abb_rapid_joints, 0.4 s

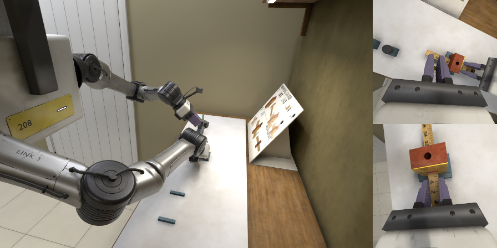R joints 63 -8 -85 68 -102 46 -22, 482 271 61, 0 69 -72, 100 1 0, 19. L joints 3 62 -9 134 29 -81 -124, 447 395 150, 67 18 -72, 25 -97 0, 9. Torso joints 378. Base. Camera 603 -438 526, -22 88 -42, 97 25 3
T_ROB_R: MoveAbsJ [63.4,-7.6,-85.0,67.6,-102.4,45.9,-22.4], vmax, fine, tool0;
T_ROB_R: g_MoveTo 19.3;
T_ROB_L: MoveAbsJ [3.2,61.9,-8.5,134.1,29.2,-80.9,-124.0], vmax, fine, tool0;
T_ROB_L: g_MoveTo 9.3;
Set_torso [378.0];
Set_base [0.0,0.0,0.0];

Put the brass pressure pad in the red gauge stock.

T_ROB_R: g_MoveTo 42.3;
T_ROB_L: g_MoveTo 8.2;
Set_base [-0.2,0.0,0.0];
